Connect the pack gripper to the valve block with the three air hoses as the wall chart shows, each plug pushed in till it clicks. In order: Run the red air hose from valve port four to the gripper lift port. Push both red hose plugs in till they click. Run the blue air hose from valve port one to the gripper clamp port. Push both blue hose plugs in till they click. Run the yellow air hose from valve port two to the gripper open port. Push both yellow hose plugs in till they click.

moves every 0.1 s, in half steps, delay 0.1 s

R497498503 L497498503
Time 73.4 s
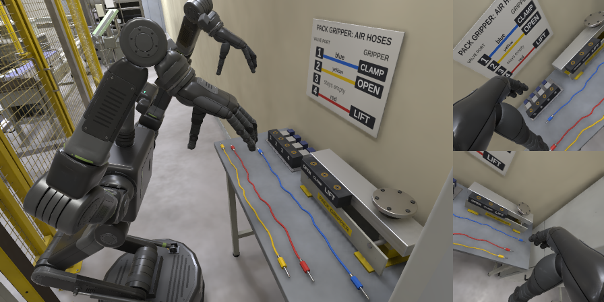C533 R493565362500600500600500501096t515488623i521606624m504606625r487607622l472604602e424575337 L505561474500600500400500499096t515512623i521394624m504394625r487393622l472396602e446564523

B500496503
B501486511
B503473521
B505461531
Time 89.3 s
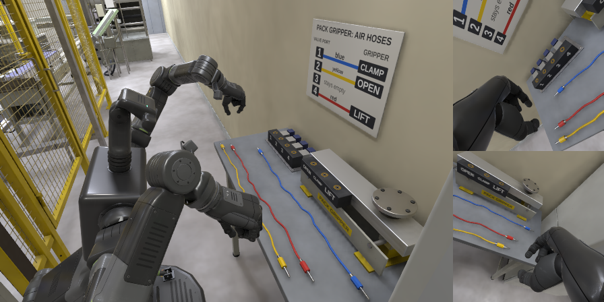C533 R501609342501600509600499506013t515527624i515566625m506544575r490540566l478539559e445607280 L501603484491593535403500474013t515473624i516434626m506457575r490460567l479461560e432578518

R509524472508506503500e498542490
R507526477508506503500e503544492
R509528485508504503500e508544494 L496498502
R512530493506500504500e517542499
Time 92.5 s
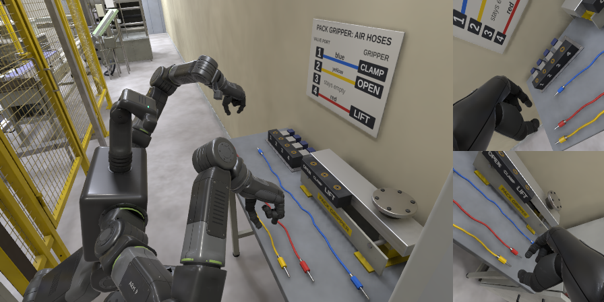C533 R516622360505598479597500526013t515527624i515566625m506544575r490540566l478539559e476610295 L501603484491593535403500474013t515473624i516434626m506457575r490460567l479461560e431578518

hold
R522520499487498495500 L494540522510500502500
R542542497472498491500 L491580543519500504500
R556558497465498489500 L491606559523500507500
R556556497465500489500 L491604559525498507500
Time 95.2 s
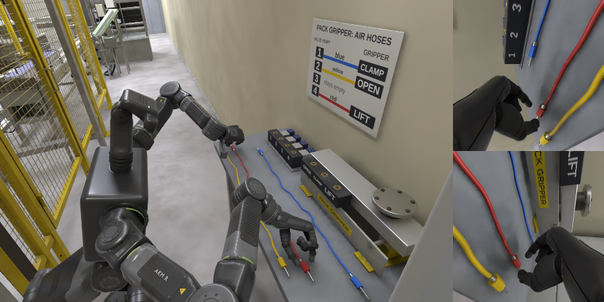C533 R541654355519574436596500527013t515527624i515566625m506544575r490540566l478539559e488619303 L498654508482574565404500473013t515473624i516434626m506457575r490460567l479461560e434598530

R496524500 L497526497
R497514499 L497516499
Le503496497
hold
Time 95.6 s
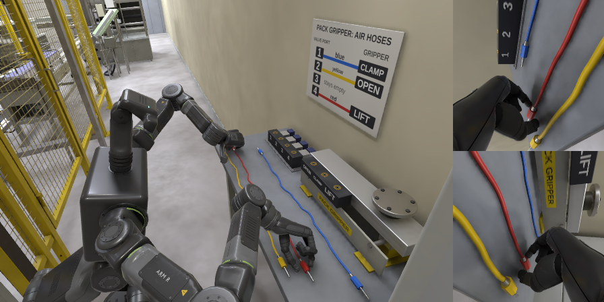C533 R540658355519574436596500528013t514527624i515566625m506544575r490540566l478539559e488621303 L498658507483574565404500474013t515473624i515434626m506457575r490460567l479461560e436601530

hold
hold
L498504501i500499500
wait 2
Rt501504500i500495500 L499504503t501495500i500505500
hold
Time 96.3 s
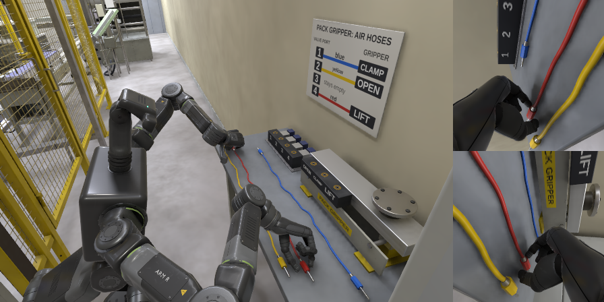C533 R540658355519574436596500527013t514527624i515566625m506544575r490540566l478539559e488621303 L498658507483574565404501474013t514473624i515434625m506457575r490460567l479461560e436600530

Rt501505500 Lt501494500i501505500
Rt501504500i501493500 Lt501495500i501507500
Rt501504500 Lt501495500
Rt501504500i501492499 Lt501495500i501508500
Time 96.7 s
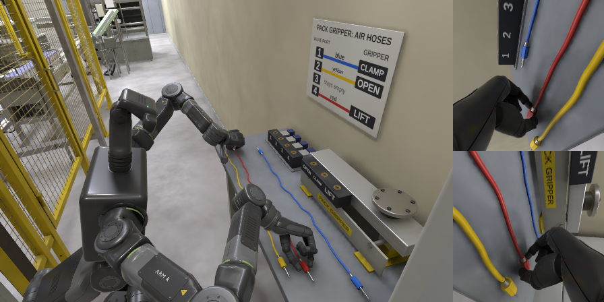C533 R541658355519574436596499528007t515531624i515563626m506544575r490540566l478539559e488621303 L498658507483574565404501474006t514468625i515437626m506457574r490460567l479461560e436600530

Rt500504500i501490499 Lt500495500i501510499
Rt500504500 Lt500499500i501509499
Rt501505498i502491497 Lt501488496i503517494m500500499r500500498l500500499
Rt502516494i504480492m500500497r500501498l501500498 Lt503477490i505528487m500500497r500500497l500500497
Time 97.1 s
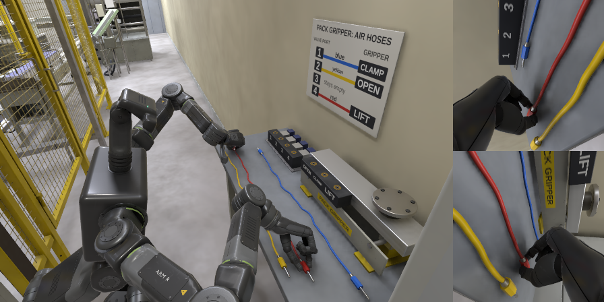C533 R541658355519574436596499528003t515534625i515560627m506544575r490540566l478539559e488621303 L499658507483574565403501474003t514466625i515439628m506457574r490460567l479461560e436600530

Rt503527488i506470485r500500497 Lt504469485i507535481
R496502500t503529487i506468484m500500497l501501497 Lt504471486i507535482m500500497r500500497l501500497
R494488501504500498500i506467483m500500497r500500497 L492492497497500499500m500500497r500500497l501500497
R489462500510500493500t504528487m500500497r500500497l501500498 L489466494495500489500t504472487m500500497
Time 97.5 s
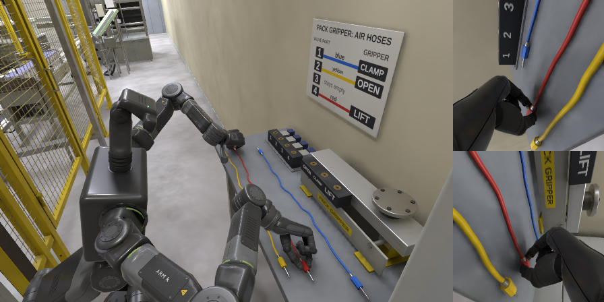C533 R541658355519574436596499527001t515536624i516559626m506544572r490540563l479540557e488621303 L499658507483574565404501474000t515463624i515440627m506456571r490460563l479461557e436600530

R489438500518502486500t504525489i506471486m500500497l500500498 L490444491492498477500m500500497r500500497l500500498
R490430502524504481500t503517494i504479491m500500497r500500497l500500498 L491436491489496470500t503478492i505529488m500500497r500500497l500500498
R495438502530508478500t502512496i503483494m500500497l500500498 L498446490487492466500t502486496i503520493m500500497l500500498
R500450504530508478500m500500497r500501497l500501498 L503460492487492466500t502487496m500500497r499499497l500499498
